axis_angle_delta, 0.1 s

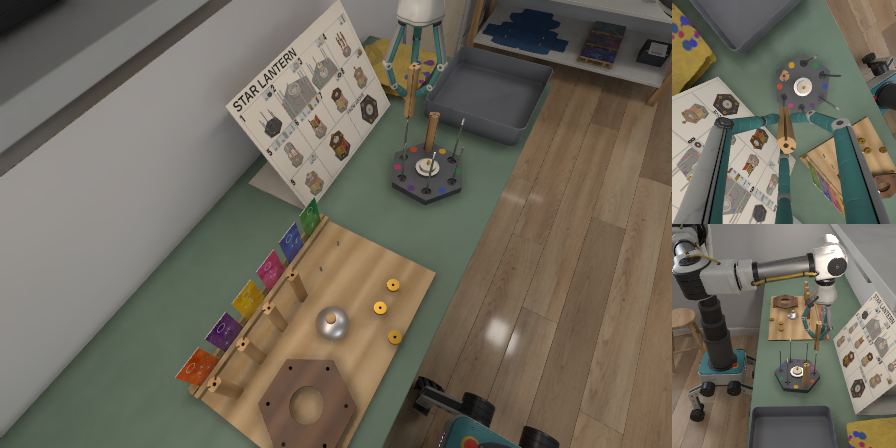R 525 -517 224, 0 2 -100, -36 93 2, 17, tips 0 -13 200, 13 8 200, -13 8 199. Base. Camera 312 67 706, 33 -41 -85, -86 -51 -8

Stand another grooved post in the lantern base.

position: 0.1 0.0 -0.5; rotation: 0.72 0.16 -0.68 0.5; gripper: 0.1; thumb: 0.0 1.2 -0.3; index: -1.6 -1.0 -0.6; middle: 1.4 -0.8 -0.5
base: 0.0 0.0 0.0
